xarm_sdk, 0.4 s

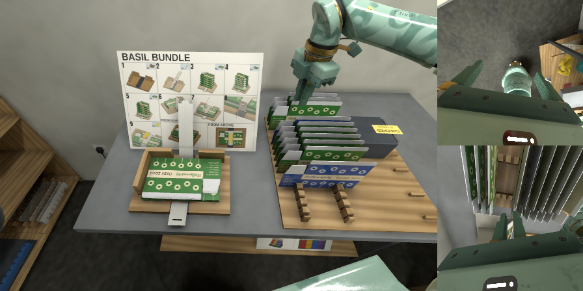R 521 -360 188, -1 1 -100, -100 -9 1, 13. L 310 586 101, -6 -5 -100, 67 -74 0, 110. Base. Head -15 50. Camera 135 -20 536, 62 -17 -77, -26 -97 0
right.set_servo_cartesian([521.0, -360.0, 187.6, 179.7, 0.8, -84.8])
right.set_gripper_position(100)
left.set_servo_cartesian([309.7, 585.6, 101.5, -179.9, 4.5, 41.9])
left.set_gripper_position(850)
base.move(0.0, 0.0, 0.0)
head.move(-15.0, 50.0)

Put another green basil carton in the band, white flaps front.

right.set_servo_cartesian([557.3, -425.4, 164.3, 180.0, 0.1, -106.2])
left.set_servo_cartesian([309.6, 585.6, 101.5, -179.9, 4.5, 41.9])
base.move(-0.1, 0.0, 0.0)
head.move(-14.9, 50.0)
